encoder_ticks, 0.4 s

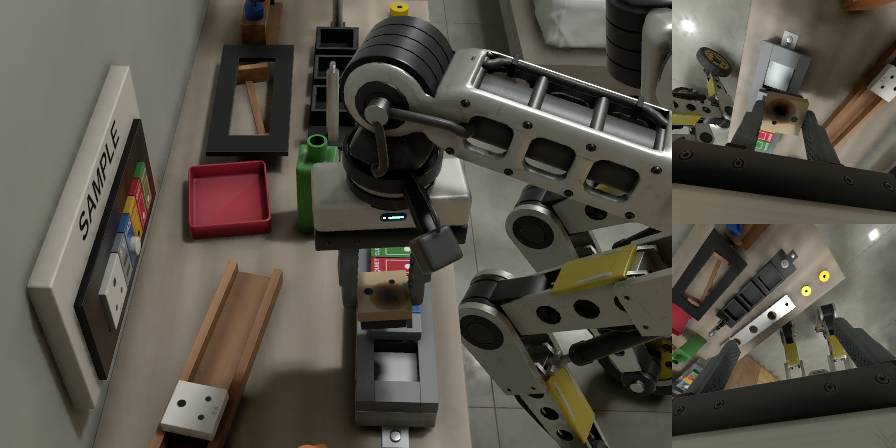R joints 131 -5 -100 63 -48 98 -113, 396 78 265, 0 0 -100, 0 -100 0, 110. L joints 76 127 -65 117 104 -98 -65, 171 528 112, 0 0 -100, 84 54 0, 43. Torso joints 230. Base. Camera -1 932 627, 33 -62 -71, -88 -48 1
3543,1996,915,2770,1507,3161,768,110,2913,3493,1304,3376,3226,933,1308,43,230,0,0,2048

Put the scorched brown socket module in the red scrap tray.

3544,1996,915,2768,1507,3162,767,110,2779,3273,1524,3326,3240,857,1731,33,230,0,0,2048
